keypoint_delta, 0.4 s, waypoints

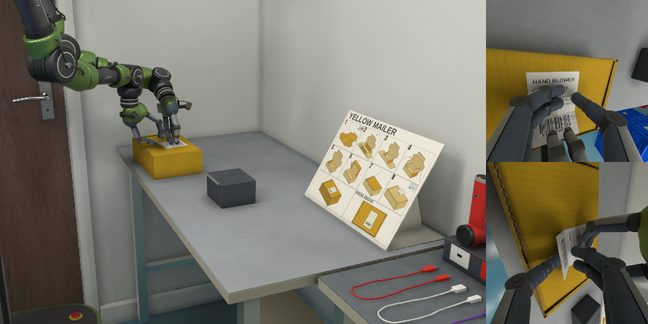R -296 519 1843, 57 79 25, 72 -62 32, 14, tips 0 -16 146, 12 14 147, -12 16 146. L -233 532 1860, 17 93 -31, 39 -36 -85, 9, tips 0 15 146, 12 -12 145, -12 -12 146. Base. Camera 1429, 0 31 95, 100 0 0

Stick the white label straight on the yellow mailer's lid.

R500500501486511494513488506t500487499i500506500m500505500 L500505498503497493494504512t500500500i500488504m500489504 B500500500
